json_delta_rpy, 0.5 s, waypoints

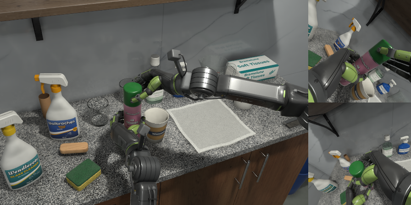R 605 233 275, 9 83 -56, 99 -11 -1, 53, tips 15 12 125, 21 80 126, 4 81 126, -12 80 122, -27 81 110. L 605 238 179, 86 -48 -14, -49 -87 0, 49, tips 14 -15 124, 21 -78 125, 4 -79 125, -13 -80 122, -28 -76 109. Camera -87 348 775, 77 -20 -61, -22 -97 4

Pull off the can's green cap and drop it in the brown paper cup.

{"right": {"position": {"x": -0.1, "y": 0.1, "z": 0.2}, "grip": 0.36, "thumb": {"thumb_x": 4.4, "thumb_y": 48.3, "thumb_z": -17.2}, "index": {"index_x": -0.9, "index_y": -26.2, "index_z": -6.7}, "middle": {"middle_x": -0.1, "middle_y": -14.5, "middle_z": -4.0}, "ring": {"ring_x": -0.1, "ring_y": -9.1, "ring_z": -1.5}, "little": {"little_x": 0.0, "little_y": -2.0, "little_z": -1.0}}, "left": {"position": {"x": -0.1, "y": 0.4, "z": 0.5}, "grip": 0.35, "thumb": {"thumb_x": 3.5, "thumb_y": -48.1, "thumb_z": -18.1}, "index": {"index_x": -0.5, "index_y": 25.9, "index_z": -6.1}, "middle": {"middle_x": 0.5, "middle_y": 17.1, "middle_z": -4.2}, "ring": {"ring_x": 0.3, "ring_y": 7.6, "ring_z": -1.1}, "little": {"little_x": -0.3, "little_y": 1.4, "little_z": 0.1}}}
